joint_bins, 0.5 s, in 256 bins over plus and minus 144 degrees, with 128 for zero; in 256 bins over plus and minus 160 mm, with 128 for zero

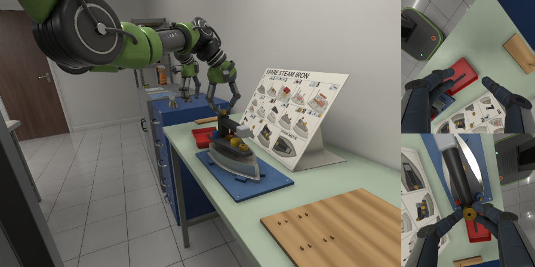R joints -37 16 81 -31 -71 -127, 534 57 171, 0 0 -100, -98 21 0, 15, tips 0 -16 145, 12 15 146, -12 16 146. L joints 8 0 102 -20 -66 -148, 516 320 175, 1 0 -100, 79 61 1, 50, tips 0 34 145, 12 -33 146, -12 -33 146. Torso joints 820. Base. Camera 235 -558 344, 31 89 -35, 93 -35 -8

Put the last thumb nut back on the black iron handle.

127 133 121 123 114 150 0 128 128 128 128 128 128 128 128 127 128 128 128 128 128 128 101 128 128 128 128 128 128 128 128 128 128 128 128 128
